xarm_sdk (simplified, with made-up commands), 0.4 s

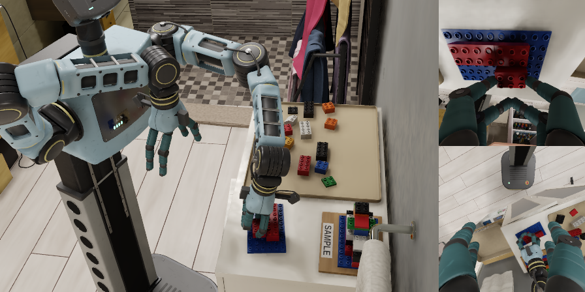R 338 -86 285, 0 0 -100, 0 100 0, 112, tips 19 -66 131, 19 66 131, -19 66 131, -19 -66 131. L 486 -15 47, -23 -11 -97, 52 -85 -3, 40, tips 19 27 130, 19 -30 131, -19 -5 124, -19 5 124. Base. Camera 984 -759 1062, -47 61 -64, 83 55 -8
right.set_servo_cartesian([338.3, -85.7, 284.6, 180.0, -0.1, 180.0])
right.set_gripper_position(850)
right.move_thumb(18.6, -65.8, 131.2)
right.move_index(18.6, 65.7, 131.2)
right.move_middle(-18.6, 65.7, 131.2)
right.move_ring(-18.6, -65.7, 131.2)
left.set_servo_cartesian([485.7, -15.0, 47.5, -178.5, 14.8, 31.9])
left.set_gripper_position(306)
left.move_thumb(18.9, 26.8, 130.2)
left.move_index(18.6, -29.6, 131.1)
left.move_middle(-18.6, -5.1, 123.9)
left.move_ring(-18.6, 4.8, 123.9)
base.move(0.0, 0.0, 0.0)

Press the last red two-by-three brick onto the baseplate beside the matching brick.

right.set_servo_cartesian([338.4, -85.6, 284.6, 180.0, -0.1, 180.0])
left.set_servo_cartesian([487.6, -14.4, 41.1, -178.6, 14.7, 31.9])
left.set_gripper_position(194)
left.move_thumb(18.3, -5.2, 116.1)
left.move_index(17.6, 20.3, 101.1)
left.move_middle(-18.6, 16.9, 108.8)
left.move_ring(-18.6, -16.9, 108.2)
base.move(0.0, -0.1, 0.0)
